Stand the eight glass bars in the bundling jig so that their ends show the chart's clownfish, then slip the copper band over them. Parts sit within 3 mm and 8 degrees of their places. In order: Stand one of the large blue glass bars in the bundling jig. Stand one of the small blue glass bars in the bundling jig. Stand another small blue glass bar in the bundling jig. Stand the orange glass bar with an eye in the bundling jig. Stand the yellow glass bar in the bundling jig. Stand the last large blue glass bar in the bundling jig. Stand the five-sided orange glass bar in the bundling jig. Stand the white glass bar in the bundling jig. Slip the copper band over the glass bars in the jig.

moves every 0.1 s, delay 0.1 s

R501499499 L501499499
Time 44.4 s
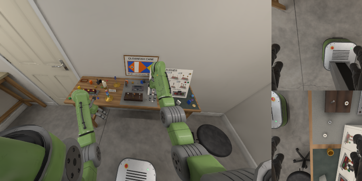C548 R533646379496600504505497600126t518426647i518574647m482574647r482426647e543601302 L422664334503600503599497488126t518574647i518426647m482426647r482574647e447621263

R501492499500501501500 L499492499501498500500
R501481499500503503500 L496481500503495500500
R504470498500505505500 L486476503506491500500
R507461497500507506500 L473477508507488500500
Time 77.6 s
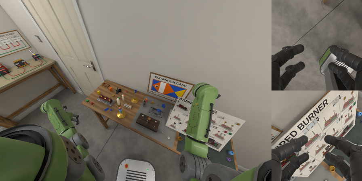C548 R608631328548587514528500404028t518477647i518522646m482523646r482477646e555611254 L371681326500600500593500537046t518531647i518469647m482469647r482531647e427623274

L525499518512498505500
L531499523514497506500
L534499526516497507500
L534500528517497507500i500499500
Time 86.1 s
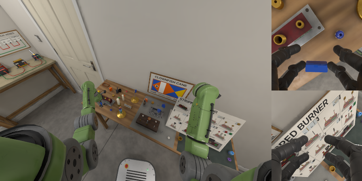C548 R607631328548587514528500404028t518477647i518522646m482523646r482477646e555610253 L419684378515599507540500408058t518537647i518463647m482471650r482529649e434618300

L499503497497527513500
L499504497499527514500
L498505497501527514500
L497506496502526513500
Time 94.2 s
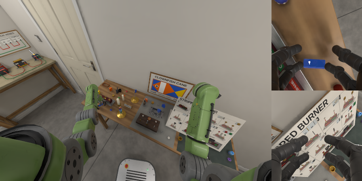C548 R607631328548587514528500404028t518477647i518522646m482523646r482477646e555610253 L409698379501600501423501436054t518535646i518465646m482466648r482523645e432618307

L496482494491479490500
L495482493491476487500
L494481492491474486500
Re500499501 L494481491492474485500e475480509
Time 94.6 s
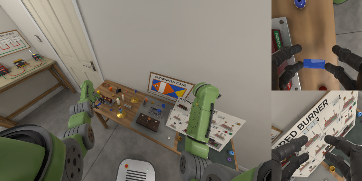C548 R607631328548587514528500404028t518477647i518522646m482523646r482477646e555610253 L408691377516598491446501416054t518535646i518465646m482466648r482523645e425607314

L494482491494474484500e476492499
L495483491496474484500e477494494
L496486492497475483500e480500489
L496488494499474483500e482506486
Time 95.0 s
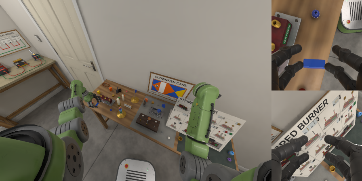C548 R607631328548587514528500404028t518477647i518522646m482523646r482477646e555611253 L406684374542591493484500401054t518535646i518465646m482466648r482523645e416602314

L498493495500474483500
L499495496502475484500
L501499496504474484500
L501501498506474484500
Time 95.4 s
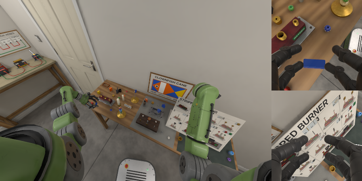C548 R608631328548586514528500404028t518477647i518522646m482523646r482477646e555611253 L405680373562577514523499403054t518535646i518465646m482466648r482523645e410606306

L503504499508474485500
L505507500509474485500
L507510502510474486500
L508511503512474488500
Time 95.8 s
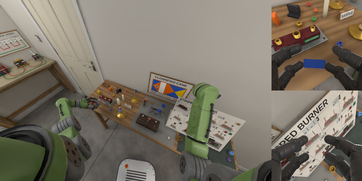C548 R608631328548586514528500404028t518477647i518522646m482523646r482477646e555611254 L406682374566559547559499419054t518535646i518465646m482466648r482523645e414617292

L509513504513474489500
L509514504514474490500
L510515503515473492500
L511516502516473493500
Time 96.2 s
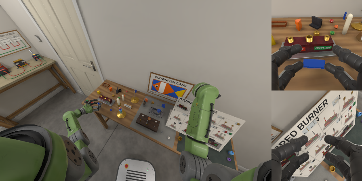C548 R607631328548586514528500404028t518477647i518522646m482523646r482477646e555611254 L408686378550537579585498447054t518535646i518465646m482466648r482523645e426630278

L510516502515475495500
L509515502513478497500
L508514501510483498500
L506512500507488500500
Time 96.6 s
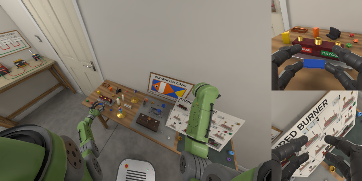C548 R607631328548587514528500404028t518477647i518522646m482523646r482477646e555611254 L411692380519515597598497481054t518535646i518465646m482466648r482523645e438640269

L503506499504494501500
hold
hold
L501500499
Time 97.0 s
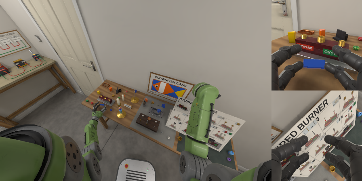C548 R607631328548587514528500404028t518477647i518522646m482523646r482477646e555611254 L412695380509509599600498492054t518535646i518465646m482466648r482523645e440642267

hold
hold
L500501499
L500503499
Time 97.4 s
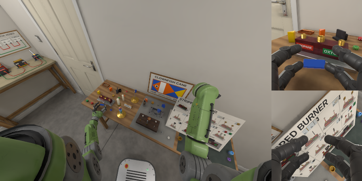C548 R607631328548587514528500404028t518477647i518522646m482523646r482477646e555611254 L412696380509509599600498491054t518535646i518465646m482466648r482523645e440642268

L500503499
L500502499
hold
L500501498
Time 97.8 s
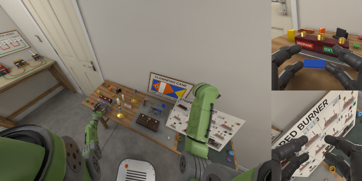C548 R607631328548587514528500404028t518477647i518522646m482523646r482477646e555611254 L412697380509509599600498491054t518535646i518465646m482466648r482523645e440642269

hold
hold
hold
Lm500490500r500506500
Lm500489500
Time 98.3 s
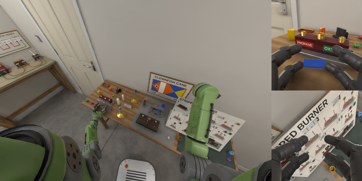C548 R607631328548587514528500404028t518477647i518522646m482523646r482477646e555611254 L412698380509509599600498491054t518535646i518465646m482466648r482523645e439642269

Lm500489500r500506499
Lm500495499r500506500
Lm500500499r500503501
hold
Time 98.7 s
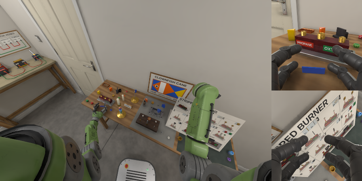C548 R607631328548587514528500404028t518477647i518522646m482523646r482477646e555611254 L412698380509509599600498491054t518535646i518465646m482455648r482530644e439642269

Lm500502499r500500501
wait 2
L500487499r500500501
L500475499
L501468499
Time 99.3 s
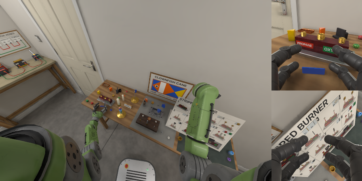C548 R607631328548587514528500404028t518477647i518522646m482523646r482477646e555611254 L412696380509509599600498491054t518535646i518465646m482458647r482532646e440642267

L501466499
L500469499
L500476499
L500487499
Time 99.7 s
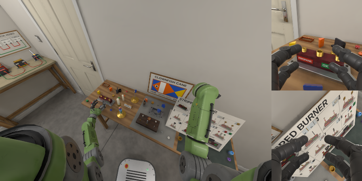C548 R607631328548587514528500404028t518477647i518522646m482523646r482477646e555611254 L412682380509509599600498492054t518535646i518465646m482458647r482532647e445640261

hold
hold
hold
L500499499
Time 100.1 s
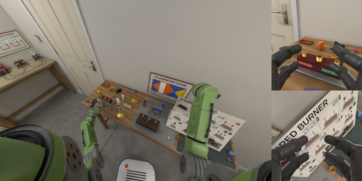C548 R607631328548587514528500404028t518477647i518522646m482523646r482477646e555611254 L412679380509509599600498491054t518535646i518465646m482458647r482532647e445640260

B500502500
B501509500
B503519501
B505529501
